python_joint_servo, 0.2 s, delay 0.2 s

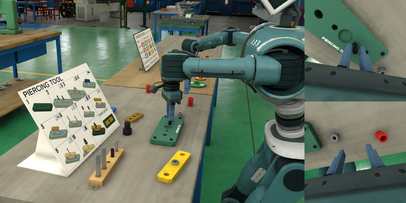R joints 85 65 -91 121 -95 86 -123, 380 -261 112, 0 0 -100, 0 -100 0, 50. L joints 89 7 -104 89 89 -75 111, 418 -36 58, -1 -1 -100, 49 -87 0, 19. Torso joints 440. Base. Camera 205 1195 574, 22 -92 -34, -97 -24 3
right.servo_j([1.482, 1.129, -1.588, 2.116, -1.652, 1.509, -2.149])
right.gripper.move(0.050)
left.servo_j([1.548, 0.128, -1.824, 1.555, 1.560, -1.311, 1.944])
left.gripper.move(0.019)
torso.move(0.440)
base.move(0.000, 0.000, 0.000)

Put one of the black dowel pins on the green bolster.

left.servo_j([1.581, 0.137, -1.792, 1.574, 1.588, -1.347, 1.946])
